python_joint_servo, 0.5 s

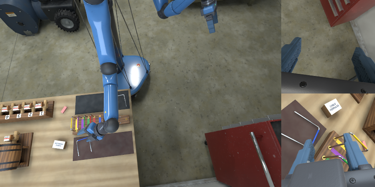R joints 55 28 69 -53 -88 30, 241 -763 127, -60 -53 -60, -77 16 62, 56. L joints -12 28 121 0 -110 -161, 607 99 351, 62 -14 -77, 4 -98 21, 94. Torso joints 707. Base. Camera 545 -663 964, -16 31 -94, 88 48 0
right.servo_j([0.968, 0.481, 1.197, -0.922, -1.535, 0.522])
right.gripper.move(0.056)
left.servo_j([-0.218, 0.497, 2.119, 0.003, -1.923, -2.802])
left.gripper.move(0.094)
torso.move(0.707)
base.move(0.000, 0.000, 0.000)

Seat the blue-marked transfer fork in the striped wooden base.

right.servo_j([1.154, 0.633, 0.971, -0.540, -1.447, 0.949])
